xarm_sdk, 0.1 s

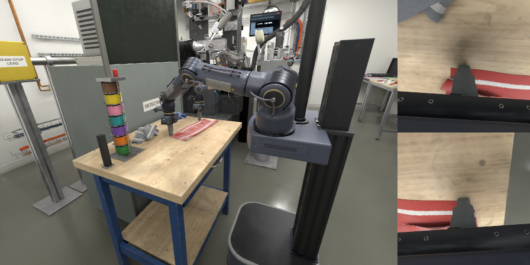R 604 -269 834, 0 0 -100, 0 -100 0, 0. L 636 62 834, 0 0 -100, 0 -100 0, 0. Base. Camera 20 907 1247, 42 -83 -37, -90 -44 -3
right.set_servo_cartesian([603.7, -268.9, 833.7, -179.9, 0.0, -0.2])
right.set_gripper_position(0)
left.set_servo_cartesian([636.0, 61.8, 833.7, 179.9, -0.2, -0.1])
left.set_gripper_position(0)
base.move(0.0, 0.0, 0.0)

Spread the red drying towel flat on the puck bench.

right.set_servo_cartesian([603.4, -267.9, 838.9, -179.8, 0.0, -0.2])
left.set_servo_cartesian([635.6, 60.8, 841.7, 179.8, -0.2, -0.1])
left.set_gripper_position(108)
